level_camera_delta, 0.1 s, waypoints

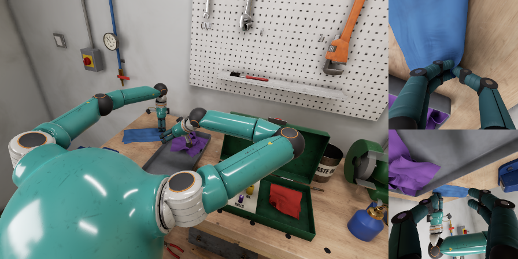R -77 537 745, -48 73 48, -77 -9 -64, 54, tips 0 -36 145, 12 35 147, -12 35 147. L -147 648 970, 2 100 -4, -6 4 100, 0, tips 0 7 143, 12 -6 144, -12 -6 144. Base. Camera 665, 3 55 83, 100 -5 0

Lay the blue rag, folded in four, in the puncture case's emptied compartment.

R499500501500500500500t500501500i500500500m500499500 L500492500501500500501t500485493i500510496m500510496 B500501500
